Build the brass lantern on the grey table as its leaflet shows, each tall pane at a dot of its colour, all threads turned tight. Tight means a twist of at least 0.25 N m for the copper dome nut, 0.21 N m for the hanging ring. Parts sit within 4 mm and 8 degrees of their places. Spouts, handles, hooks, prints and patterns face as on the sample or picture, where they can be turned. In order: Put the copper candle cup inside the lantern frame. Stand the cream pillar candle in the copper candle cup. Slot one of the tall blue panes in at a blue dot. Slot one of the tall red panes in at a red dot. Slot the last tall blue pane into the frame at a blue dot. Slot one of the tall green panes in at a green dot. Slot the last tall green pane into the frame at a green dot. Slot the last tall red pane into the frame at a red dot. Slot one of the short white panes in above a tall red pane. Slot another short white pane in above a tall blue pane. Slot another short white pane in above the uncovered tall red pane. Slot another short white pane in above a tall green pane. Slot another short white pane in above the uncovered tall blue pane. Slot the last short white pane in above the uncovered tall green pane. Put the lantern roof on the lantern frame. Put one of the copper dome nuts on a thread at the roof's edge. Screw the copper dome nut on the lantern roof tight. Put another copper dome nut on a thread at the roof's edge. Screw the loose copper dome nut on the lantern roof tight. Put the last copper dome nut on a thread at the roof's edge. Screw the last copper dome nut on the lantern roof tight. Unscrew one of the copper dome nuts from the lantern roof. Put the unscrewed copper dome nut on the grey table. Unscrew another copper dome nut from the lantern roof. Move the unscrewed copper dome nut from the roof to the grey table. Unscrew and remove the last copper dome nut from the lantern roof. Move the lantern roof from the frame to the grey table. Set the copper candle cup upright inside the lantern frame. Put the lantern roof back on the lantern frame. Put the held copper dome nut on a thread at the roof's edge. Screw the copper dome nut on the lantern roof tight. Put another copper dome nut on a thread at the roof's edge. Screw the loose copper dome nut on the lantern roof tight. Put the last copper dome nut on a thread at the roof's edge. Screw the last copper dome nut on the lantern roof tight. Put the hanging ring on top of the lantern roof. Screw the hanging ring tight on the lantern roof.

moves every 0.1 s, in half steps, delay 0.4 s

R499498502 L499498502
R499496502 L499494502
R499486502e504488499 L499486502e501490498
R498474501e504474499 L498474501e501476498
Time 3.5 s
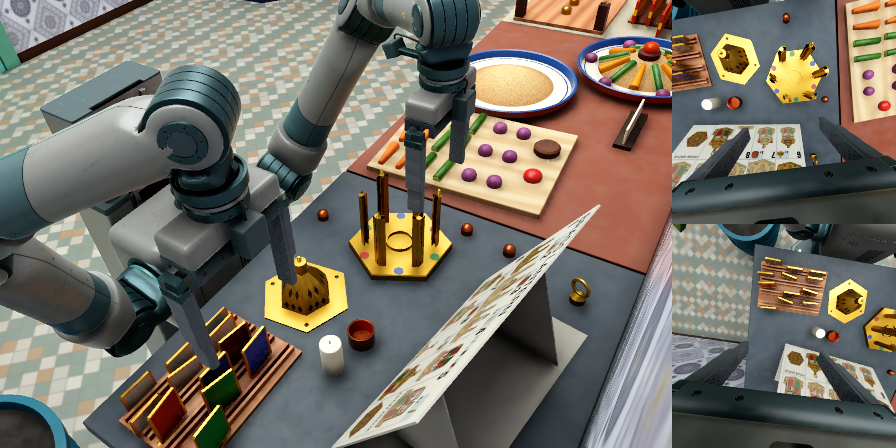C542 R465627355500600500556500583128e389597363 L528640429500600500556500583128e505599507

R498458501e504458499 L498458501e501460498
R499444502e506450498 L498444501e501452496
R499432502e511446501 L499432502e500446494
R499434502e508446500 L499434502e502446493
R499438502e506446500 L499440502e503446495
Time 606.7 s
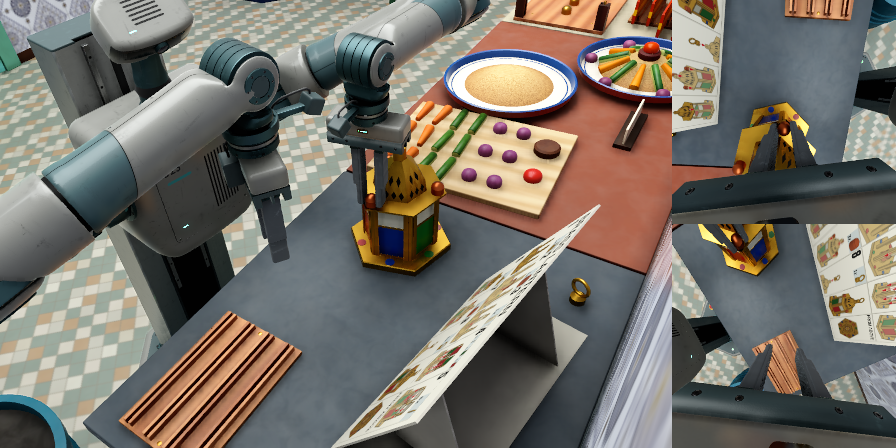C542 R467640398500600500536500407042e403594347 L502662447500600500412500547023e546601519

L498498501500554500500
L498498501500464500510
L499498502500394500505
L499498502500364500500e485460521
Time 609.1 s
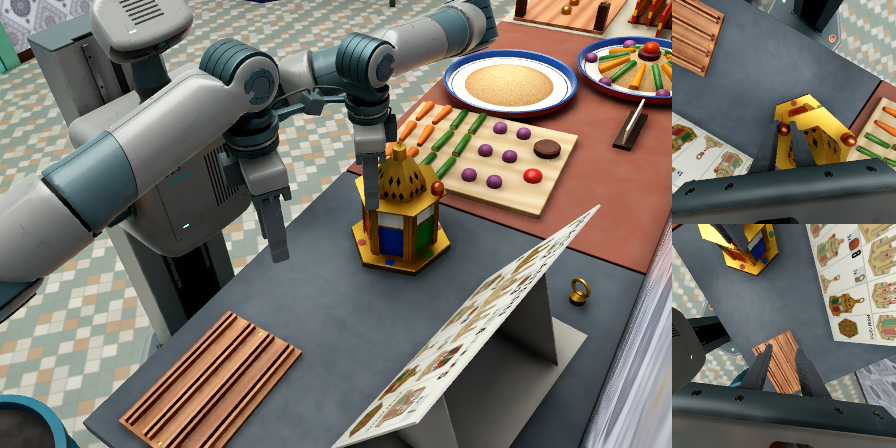C542 R467640398500600500536500407042e403594347 L502662446500600500499500600022e550613514

L498498501500378500500
L498498501500366500500e485458519
L498498501500364500500
L500498500500364500500
L498498501500364500500e480456516
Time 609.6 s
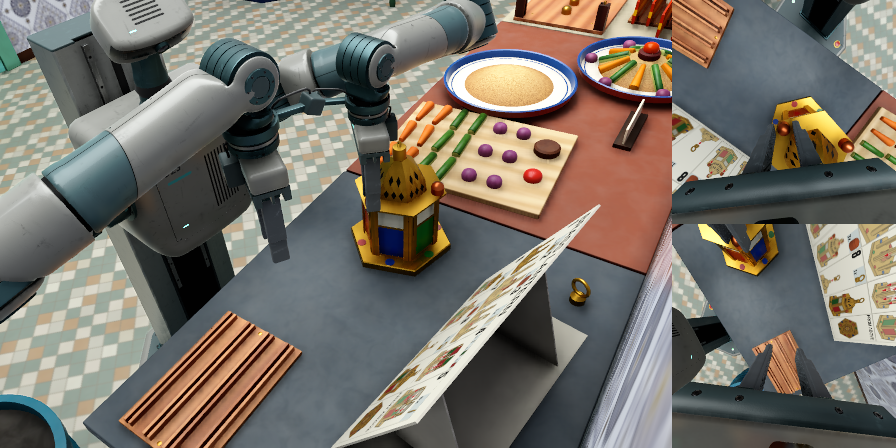C542 R467640398500600500536500407042e403594347 L502662447500600500480500598027e549610515

L498498501500378500500
L498498501500452500500
L498498501500540500488
L498500501500608500500e519538486
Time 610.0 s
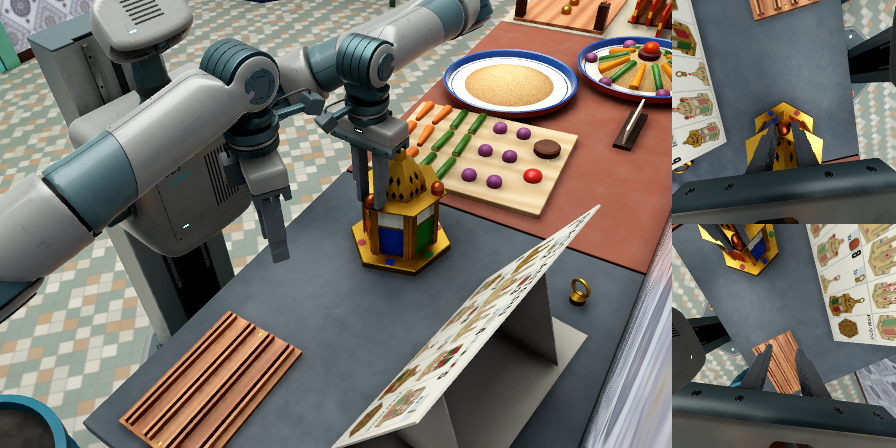C542 R467640398500600500536500407042e403594347 L502662447500600500418500557027e547603518

L498500501498638501500
L498500501498646501500
L498500501498648501500e520550482
L498500501498648501500
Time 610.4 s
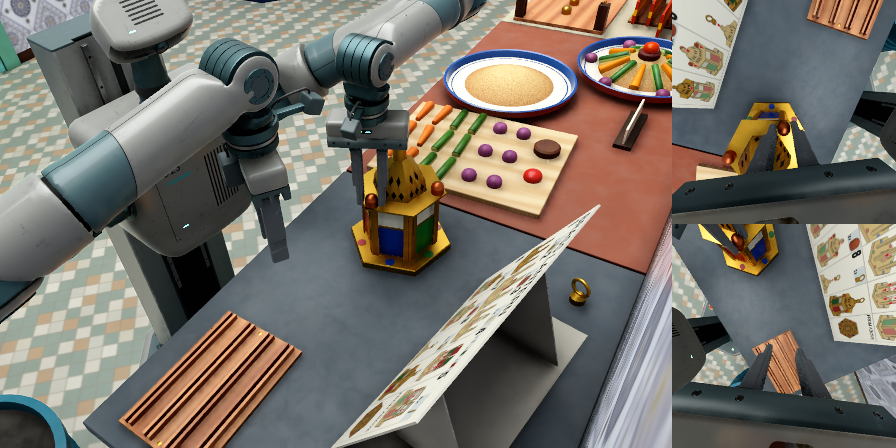C542 R467640398500600500536500407042e403594347 L502662447500600500402500522022e545600519

L498500501498632501500
L498500501500554500500
L498498501500464500510e498490509
L498498501500394500506
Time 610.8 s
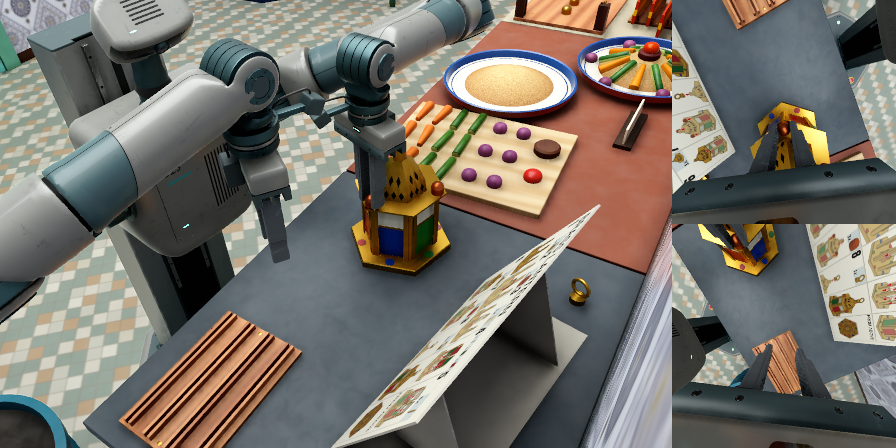C542 R467640398500600500536500407042e403594347 L502662447500600500447500585022e548607517

L499498502500364500500
L498498501500354500500e483456521
L498498501499354498500
L498498501499352498500
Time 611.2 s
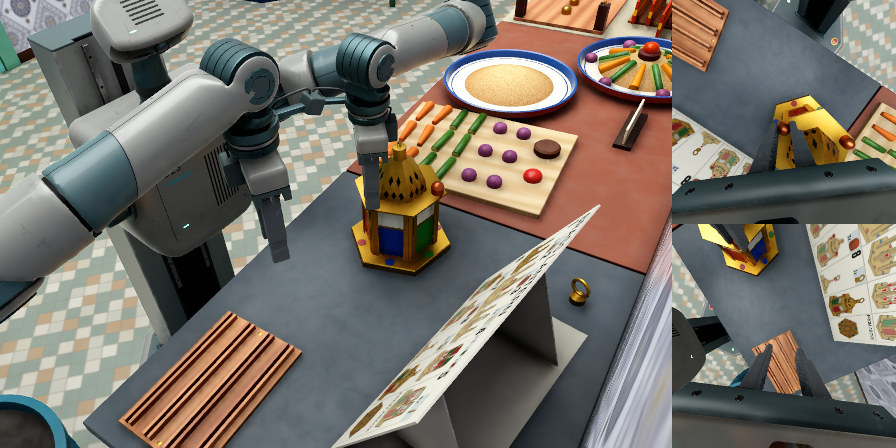C542 R467640398500600500536500407042e403594347 L502662446500600500487500599027e550611514

L498498501499368498500e482458516
L498498501498446501500
L499498502498536501488
L499498502498608501500e518538489
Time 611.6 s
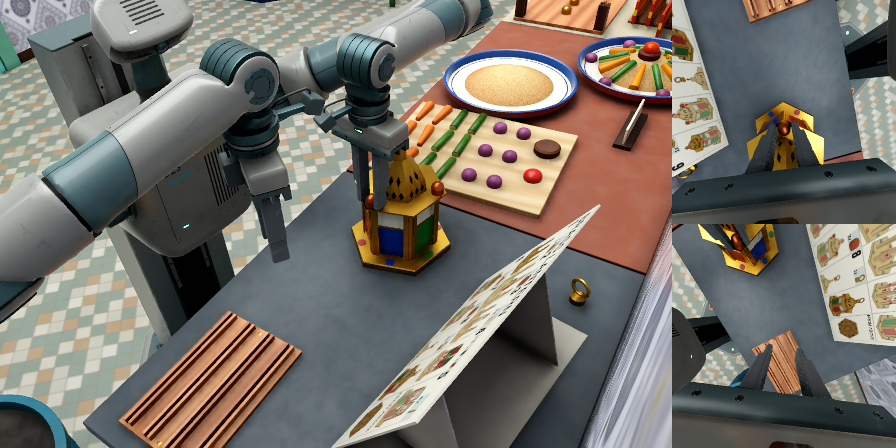C542 R467640398500600500536500407042e403594347 L502662447500600500420500560028e547604518

L498500501500636500500
L498498501500646500500
L498500501500646500500e518550476
L498498501500646500500
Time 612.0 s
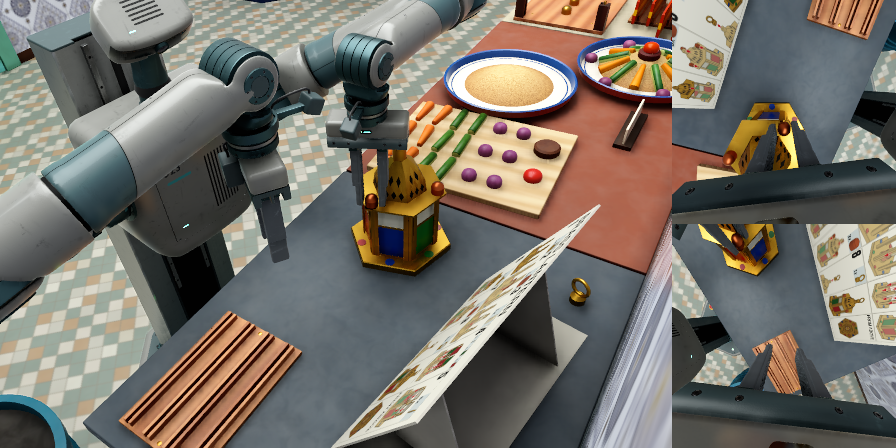C542 R467640398500600500536500407042e403594347 L502662447500600500402500522028e545600520

L498498501500630500500
L498498501500554500500e506516490
L498498501500464500510
L498498501500394500505
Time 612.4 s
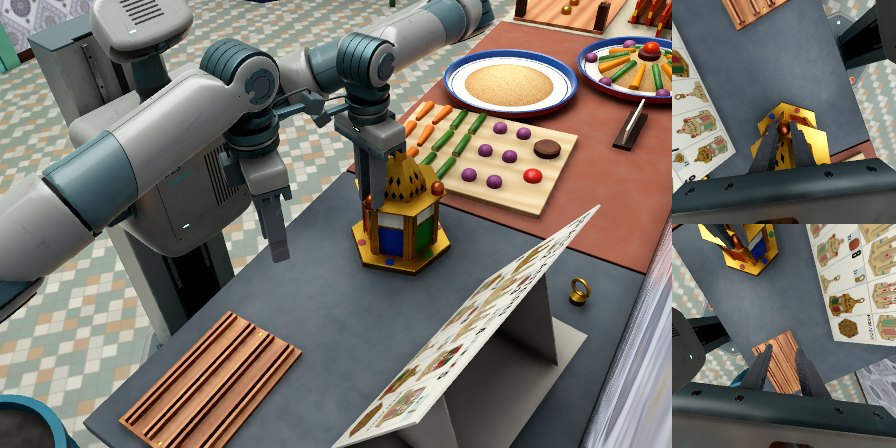C542 R467640398500600500536500407042e403594347 L502662447500600499447500585022e548608517

L499498502500364500500e485460519
L498500501500356500500
L499498502500354500500e479452521
L498498501500354500500
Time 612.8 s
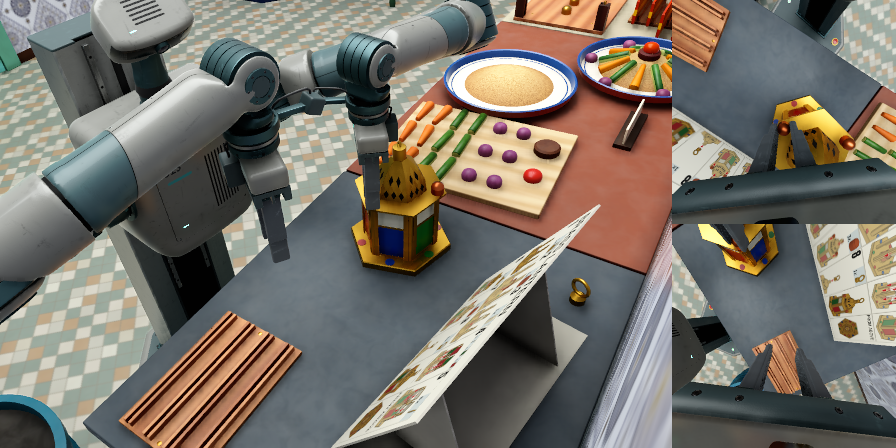C542 R467640398500600500536500407042e403594347 L502662446499600500487500599027e550611515

L498498501500368500500
L498498501500442500500e491482507
L498498501500530500489
L498498501500598500500
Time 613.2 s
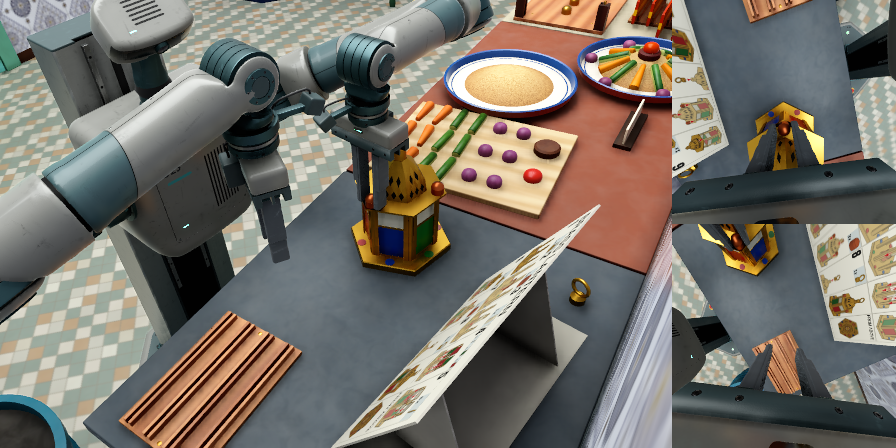C542 R467640398500600500536500407042e403594347 L502662447500600500415500552027e546602519

L498498501500628500500e520542484
L498498501498636501500
L498498501498636501493
L498498501498636501500e517548481
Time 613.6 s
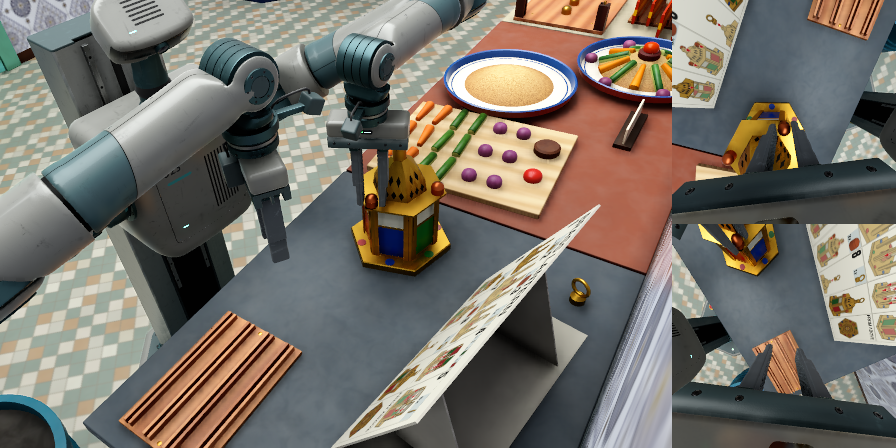C542 R467640398500600500536500407042e403594347 L502662447500600500404500528023e546601519

L498498501498630501504
L498498501498594501500
hold
L499498502500518500500
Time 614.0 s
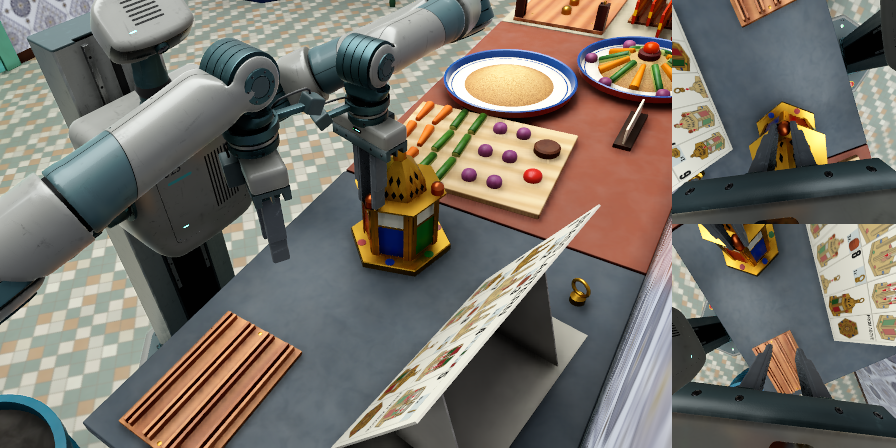C542 R467640398500600500536500407042e403594347 L502662447500600500442500581023e548607517

hold
hold
hold
hold
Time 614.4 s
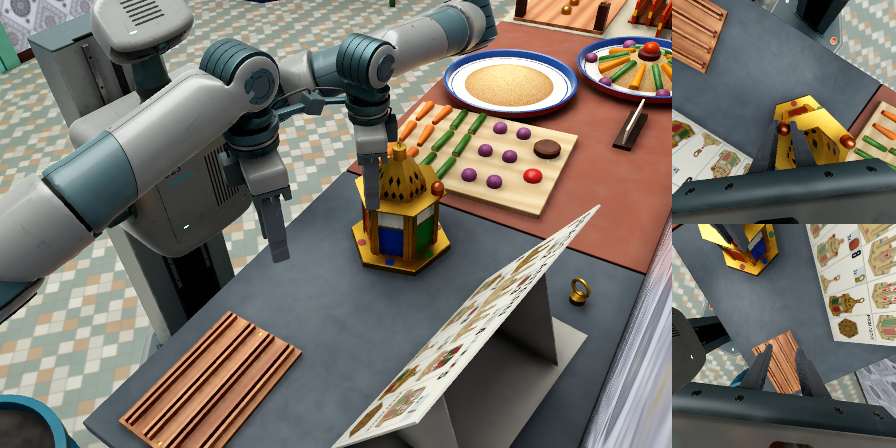C542 R467640398500600500536500407042e403594347 L502662446500600500497500600023e550613514

hold
L498498501500456500510
L498498501500414500505e492472515
L498498501500378500500
L499498502499368498500
L498498501499364498500e483454519
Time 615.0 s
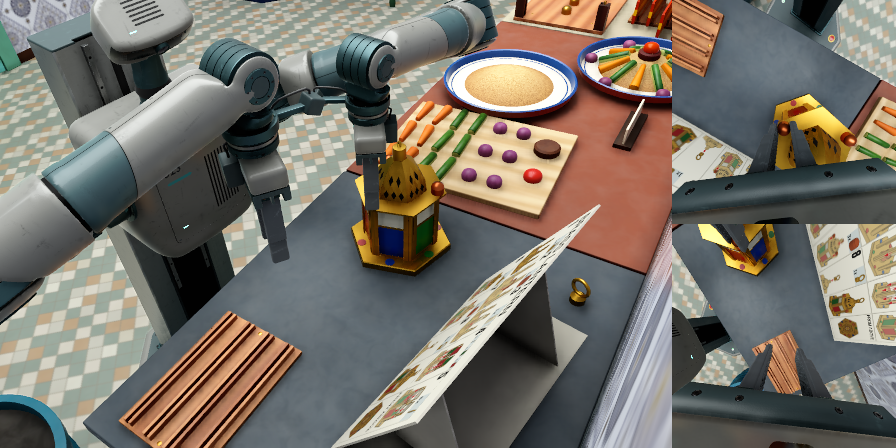C542 R467640398500600500536500407042e403594347 L502662446500600500498500600024e550612514

L498498501499364498500
L498498501500362500500
L499498502500378500500
L498498501498452501500e493488506
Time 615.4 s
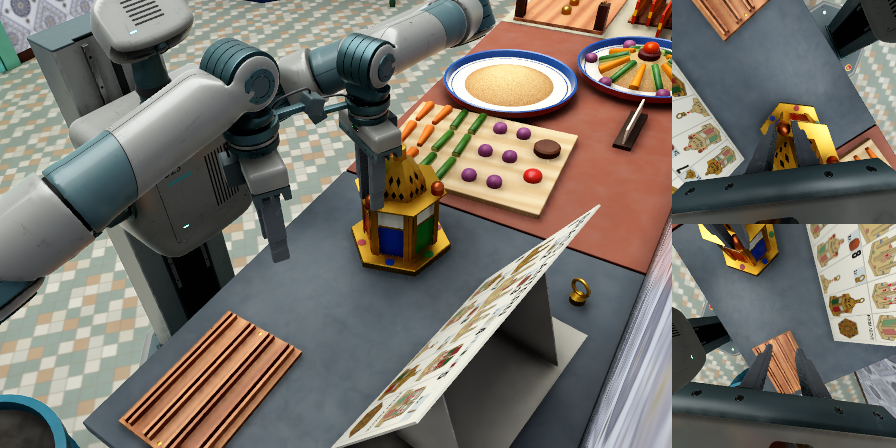C542 R467640398500600500536500407042e403594347 L502662447500600500446500584028e548607517

L498498501498540501488
L498498501498608501500
L498498501500638500500e522546481
L498498501500646500500
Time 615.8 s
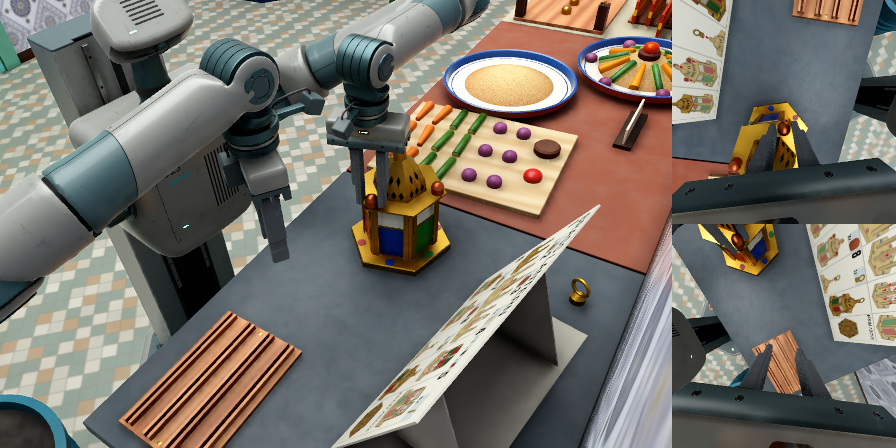C542 R467640398500600500536500407042e403594347 L502662447500600500403500522028e545600519

L498498501500648500500
L498498501500646500500e517546479
L498498501500630500500
L498498501500554500500
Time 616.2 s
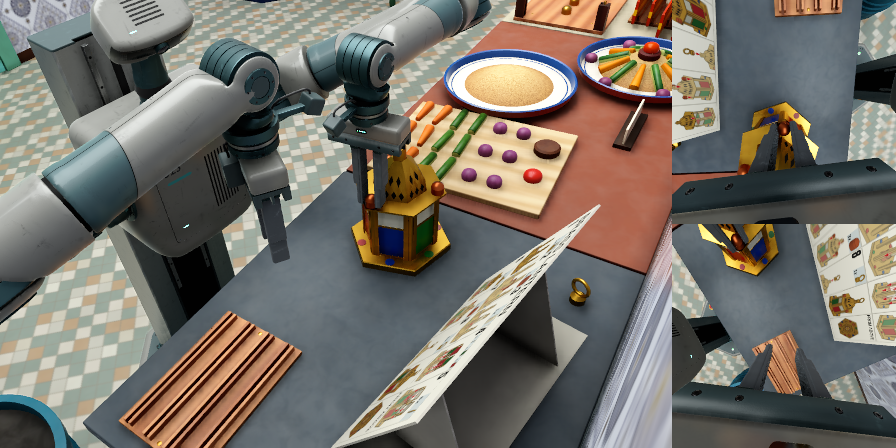C542 R467640398500600500536500407042e403594347 L502662447500600500417500556022e547604518

L498498501500464500510
L499498502500394500505e490470517
L499498502500364500500
L499498502500356500500e482452524
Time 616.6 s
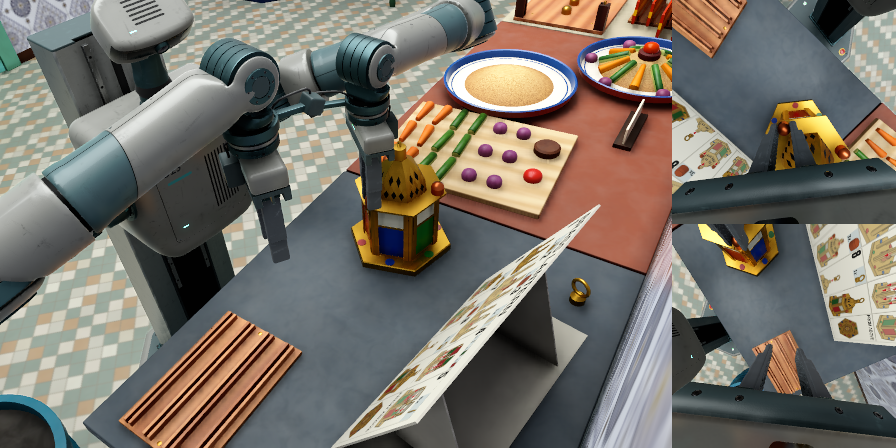C542 R467640398500600500536500407042e403594347 L502662447500600500485500599022e549611515

L498498501500354500500
L498498501500352500500
L498498501499368498500
L498498501499446498500e493484506
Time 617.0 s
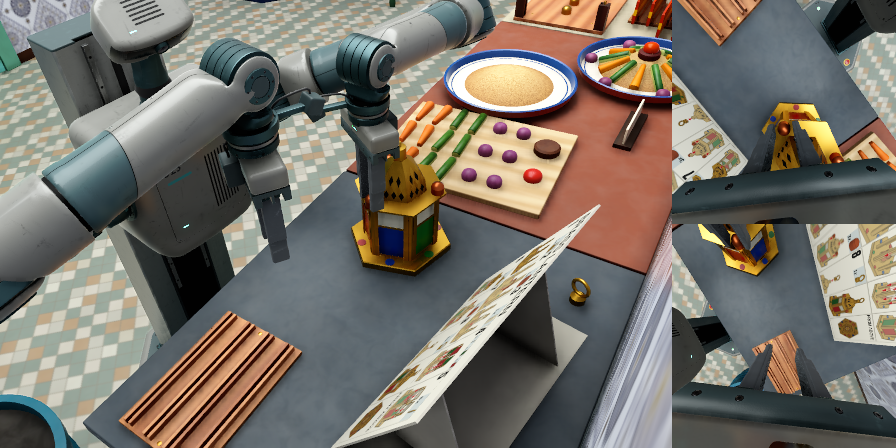C542 R467640398500600500536500407042e403594347 L502662447500600500452500587032e548608516

L498498501498536499489
L498500501498608501500e516536489
L498500501498638501500
L498498501500646500500
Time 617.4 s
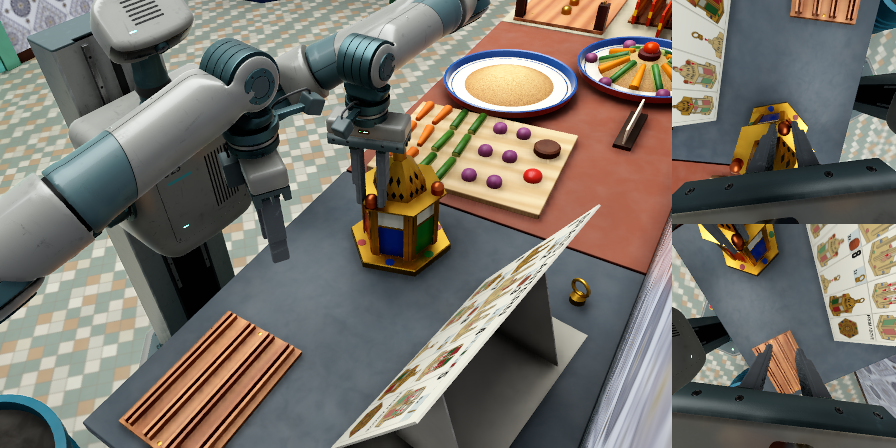C542 R467640398500600500536500407042e403594347 L502662447500600500403500524027e545600519

L498498501500646500493e521550478
L498498501500646500504
L498498501500632500500
L498498501500554500500e506518492
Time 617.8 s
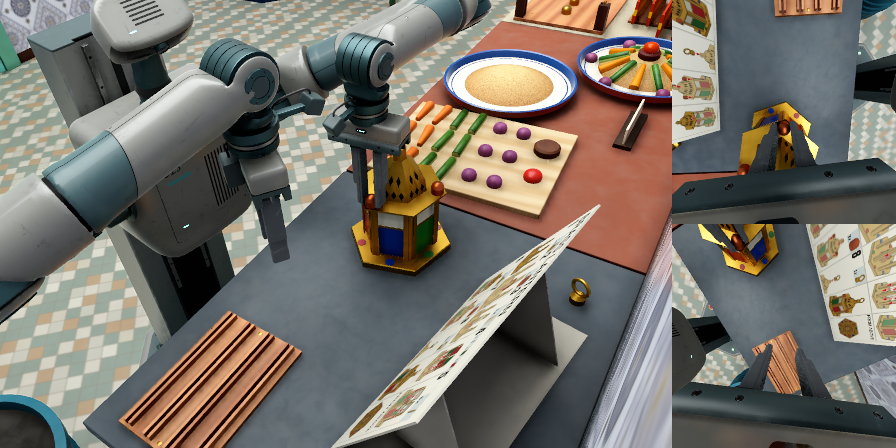C542 R467640398500600500536500407042e403594347 L502662447500600500417500556022e547603518

L498498501500464500510
L498498501500394500505
L499498502500364500500e485458521
L499500502500356500500
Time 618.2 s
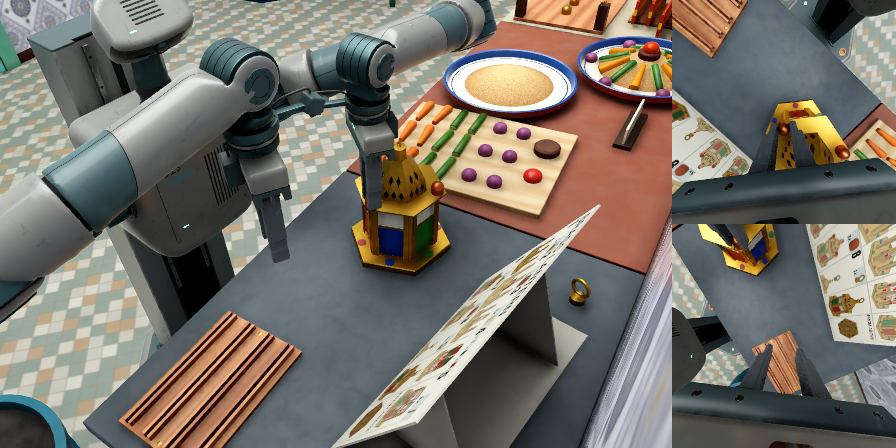C542 R467640398500600500536500407042e403594347 L502662447500600500484500599022e550611515

L499498502500354500500
L498498501500354500500e480454518
L498498501500368500500
L498498501500442500500
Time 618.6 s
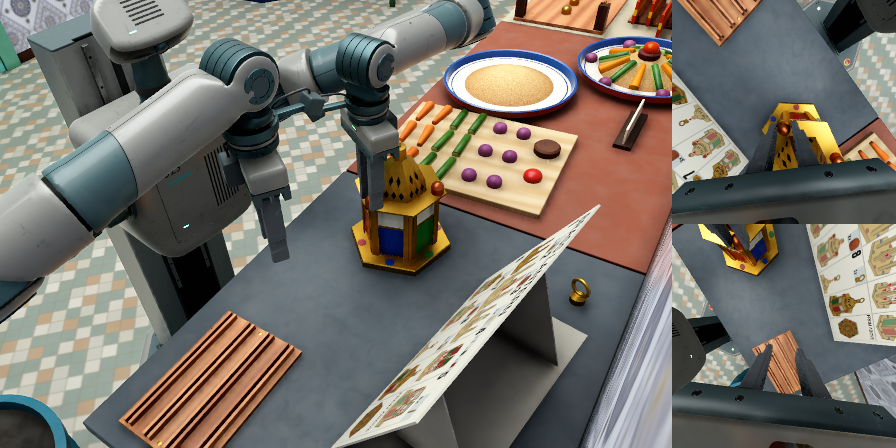C542 R467640398500600500536500407042e403594347 L502662447500600500443500582027e548606517

L498498501500530500489
L498498501498598501500e515534487
L498498501498628501500
L498498501498636501500
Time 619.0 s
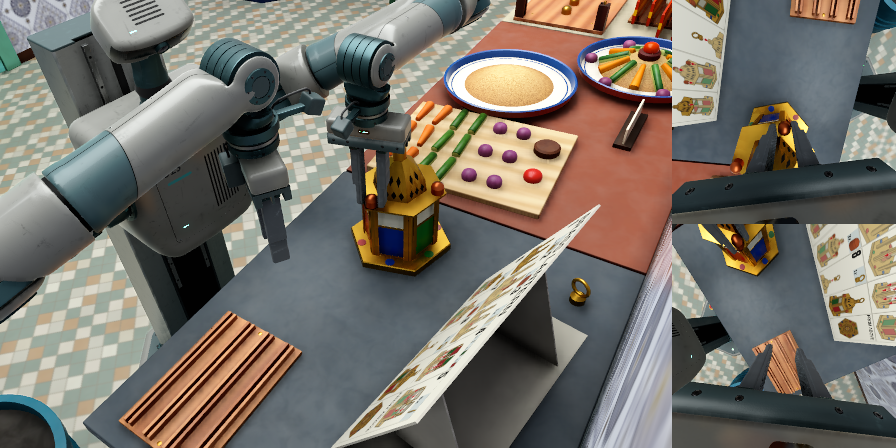C542 R467640398500600500536500407042e403594347 L502662447500600500403500524027e545600519

L498498501498638501493e518546482
L498498501498636501500
L498498501498630501504
L498498501498594501500
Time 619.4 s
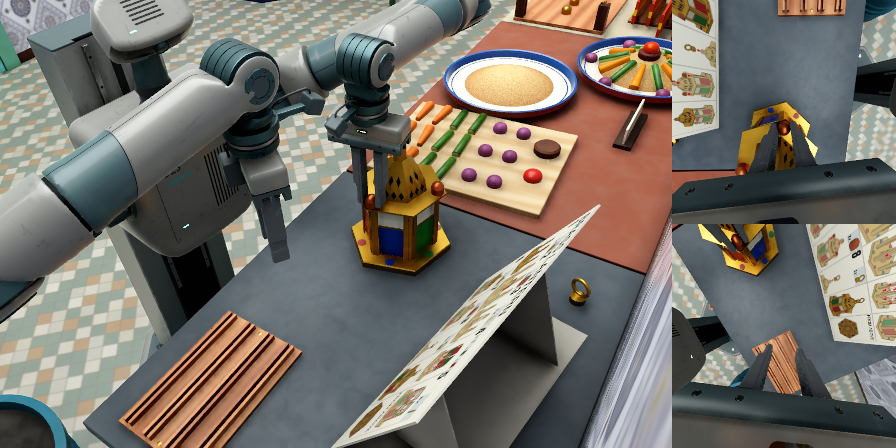C542 R467640398500600500536500407042e403594347 L502662447500600500415500553023e546603518

hold
hold
hold
hold
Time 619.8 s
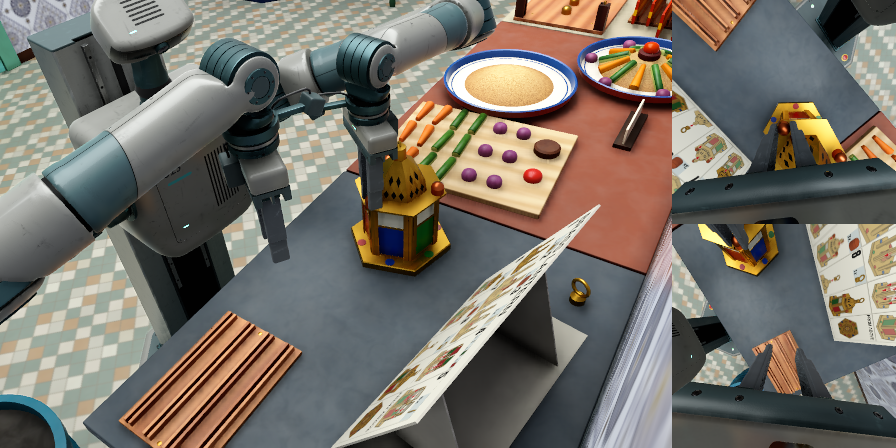C542 R467640398500600500536500407042e403594347 L502662447500600500476500597023e549610515

hold
hold
hold
L498498501498458501510e494484510
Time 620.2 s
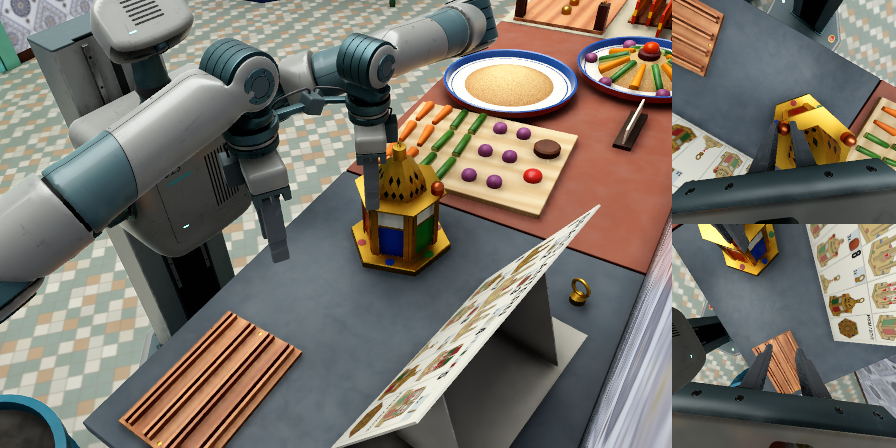C542 R467640398500600500536500407042e403594347 L502662446499600500498500600023e550613514

L498498501500414500505
L498498501499378498500
L499498502499366498500e485458521
L498498501498364499500
L498498501498364501500
L498498501500364500500e482458518
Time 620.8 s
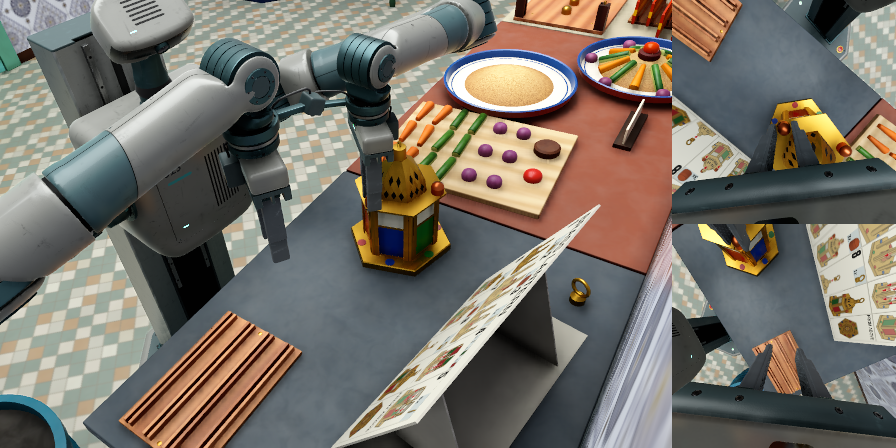C542 R467640398500600500536500407042e403594347 L502662447499600500471500596028e549611515

L499498502500378500500
L498498501500452500500
L498498501500540500488
L498498501500608500500e519538486
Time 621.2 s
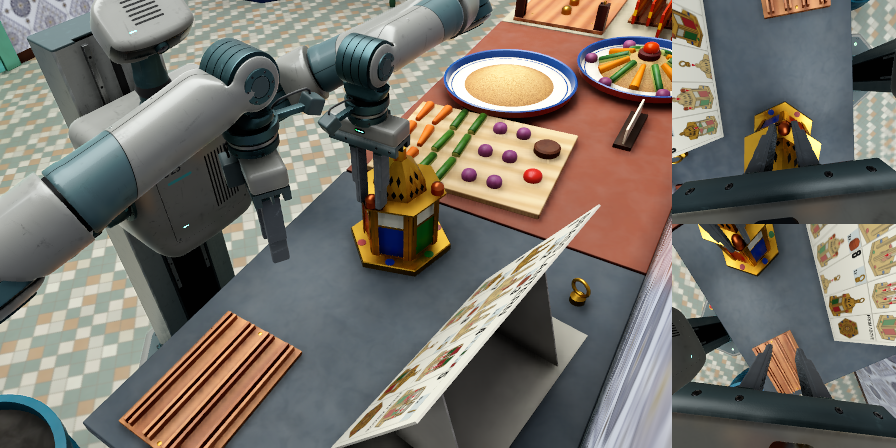C542 R467640398500600500536500407042e403594347 L502662446500600500413500549028e547604518

L498498501500638500500
L498498501498646501500e520548482
L498498501498648501500
L498498501498646501504e517548481
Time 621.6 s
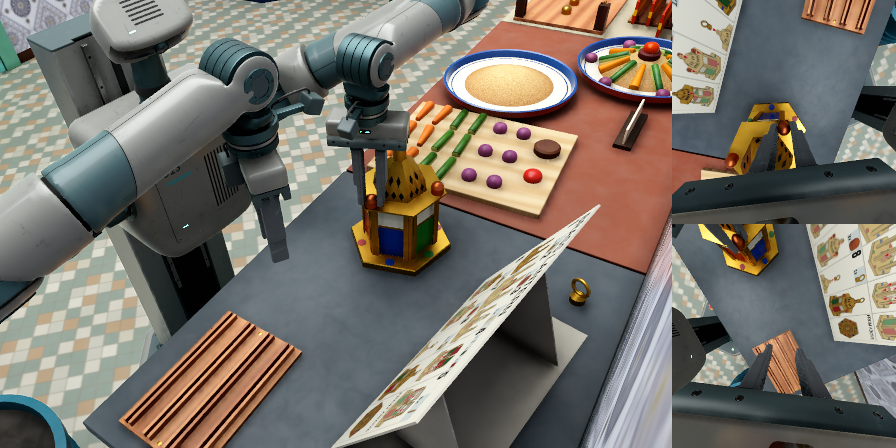C542 R467640398500600500536500407042e403594347 L502662447500600500404500529023e545600519

L498498501500632500500
L498498501500554500500
L498498501500464500510e498490507
L498498501500392500505
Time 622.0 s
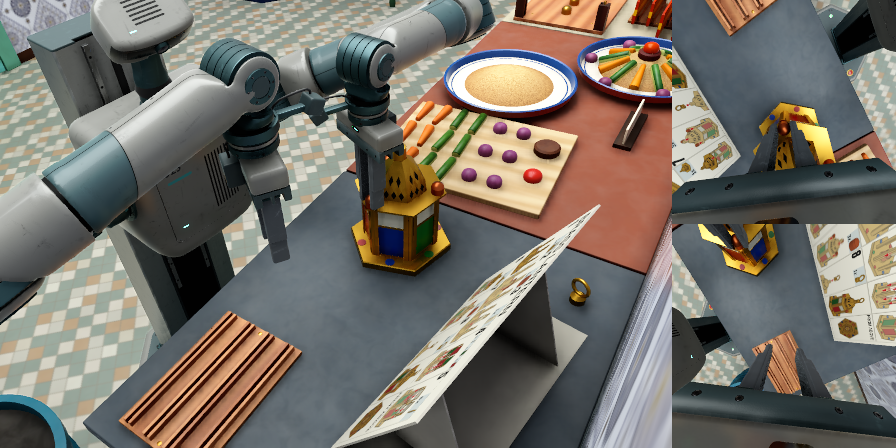C542 R467640398500600500536500407042e403594347 L502662447500600500456500590022e548608517

L499498502500364500500
L499500502500356500500e483456521
L499500502500354500500
L498498501499352498500
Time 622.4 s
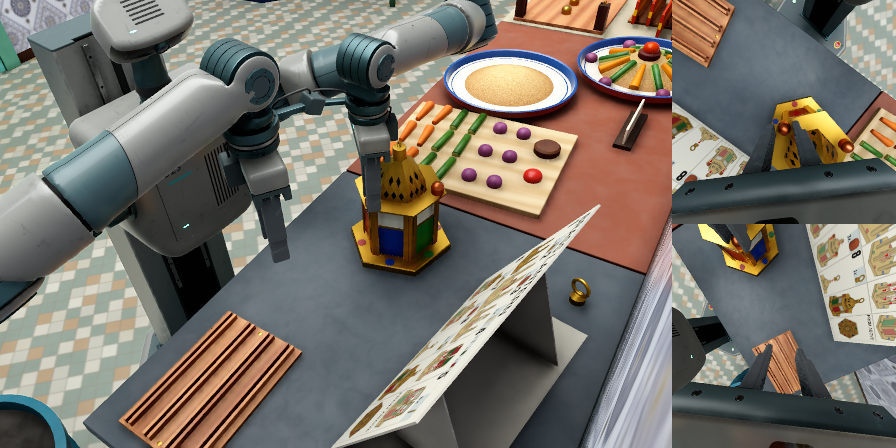C542 R467640398500600500536500407042e403594347 L502662446500600500470500595027e549610515

L498498501499368498500e480456516
L498498501500446500500
L498498501498536501488
L498498501498608501500
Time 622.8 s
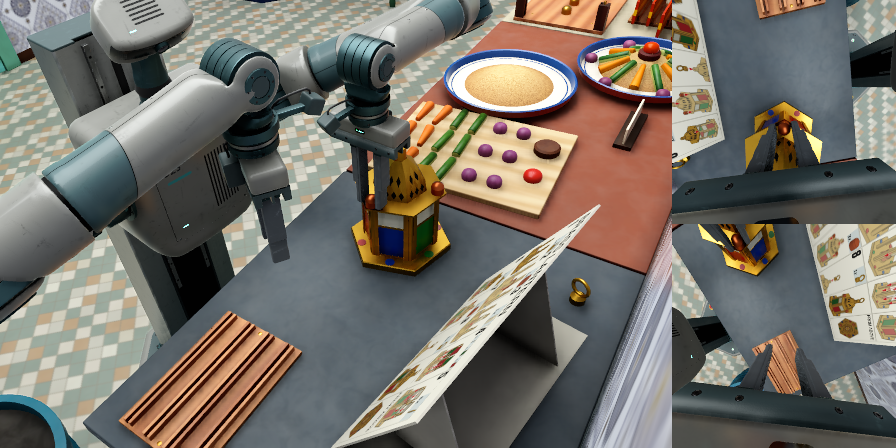C542 R467640398500600500536500407042e403594347 L502662447500600500414500552028e547604518

L498498501498638501500e520546482
L498498501500646500500
L498498501500646500500
L498498501500646500500e519550478
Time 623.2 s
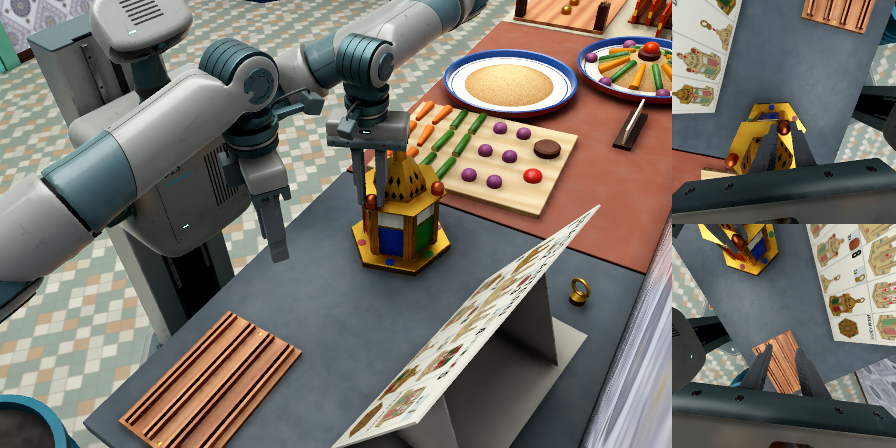C542 R467640398500600500536500407042e403594347 L502662447500600500404500529022e545600520

L498498501500630500500
L498498501500554500500
L498498501500464500510e498490507
L498498501500394500506
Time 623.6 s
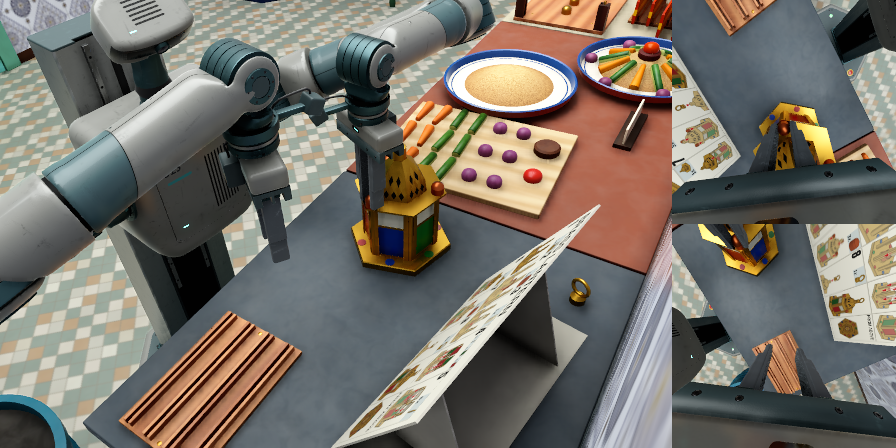C542 R467640398500600500536500407042e403594347 L502662447500600500456500590022e548608517

L499498502500364500500
L498498501500356500500e483456521
L499498502500354500500
L498498501500352500500
